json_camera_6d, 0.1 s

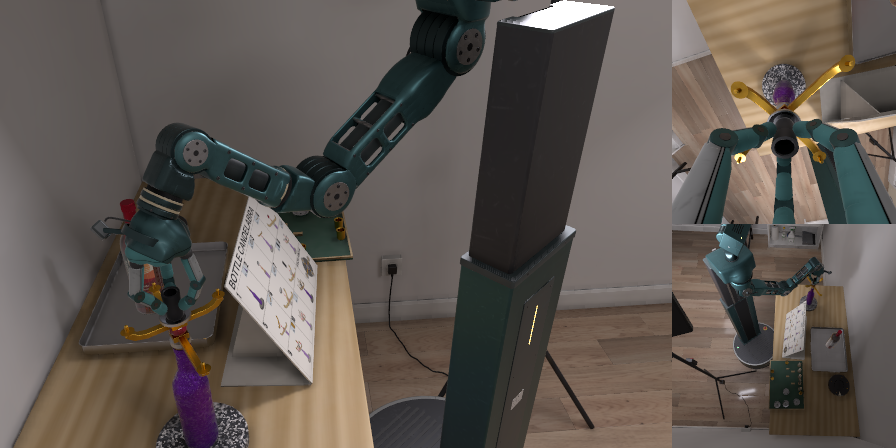R -256 118 874, 2 85 53, 66 -41 63, 22, tips 0 -19 152, 18 10 152, -16 9 152. Base. Camera 901, -2 -85 -52
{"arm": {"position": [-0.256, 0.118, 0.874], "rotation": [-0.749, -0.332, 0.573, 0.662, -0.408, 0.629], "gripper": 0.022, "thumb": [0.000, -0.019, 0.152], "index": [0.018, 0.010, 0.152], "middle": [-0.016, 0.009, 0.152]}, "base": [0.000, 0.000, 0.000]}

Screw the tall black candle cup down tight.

{"arm": {"position": [-0.255, 0.117, 0.876], "rotation": [-0.946, -0.152, 0.288, 0.325, -0.505, 0.800], "gripper": 0.024, "thumb": [0.000, -0.020, 0.152], "index": [0.019, 0.011, 0.152], "middle": [-0.017, 0.010, 0.152]}, "base": [0.000, 0.000, 0.000]}
